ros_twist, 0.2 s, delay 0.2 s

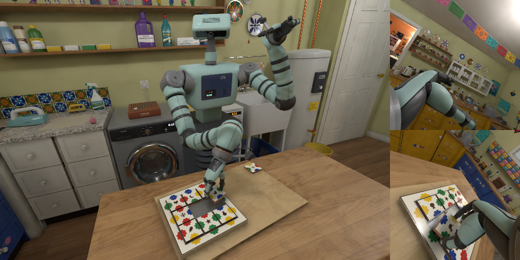R 541 -265 64, -1 5 -100, 30 -95 -5, 31, tips 13 9 104, 13 68 105, 5 37 52. L 452 4 548, 32 -94 -10, -91 -28 -30, 81, tips 13 10 103, 18 -89 104, 3 -89 105. Camera 941 -482 487, -85 34 -40, 39 92 -5

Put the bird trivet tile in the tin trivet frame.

right_twist: {linear: {x: 0.010, y: -0.010, z: -0.017}, angular: {x: 0.01, y: 0.00, z: -0.31}}
right_gripper: {position: 0.016}
right_thumb: {thumb_x: 0.000, thumb_y: 0.000, thumb_z: 0.000}
right_index: {index_x: 0.000, index_y: 0.000, index_z: 0.000}
right_middle: {middle_x: 0.000, middle_y: 0.000, middle_z: 0.000}
left_twist: {linear: {x: 0.000, y: 0.000, z: 0.000}, angular: {x: 0.00, y: 0.00, z: 0.00}}
left_gripper: {position: 0.081}
left_thumb: {thumb_x: 0.000, thumb_y: 0.000, thumb_z: 0.000}
left_index: {index_x: 0.000, index_y: 0.000, index_z: 0.000}
left_middle: {middle_x: 0.000, middle_y: 0.000, middle_z: 0.000}
